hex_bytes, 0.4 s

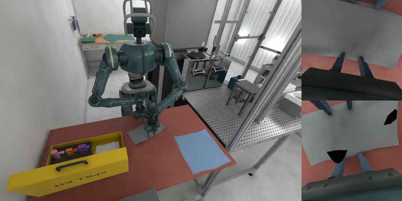R -45 822 791, 8 99 -10, -82 0 -58, 41. L 35 829 681, -1 100 1, 82 0 58, 42. Base. Camera 843, 2 60 80, 100 -4 0

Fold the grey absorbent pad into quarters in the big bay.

7FF7FF8337F17607FEA138008008008008008009E7800800800
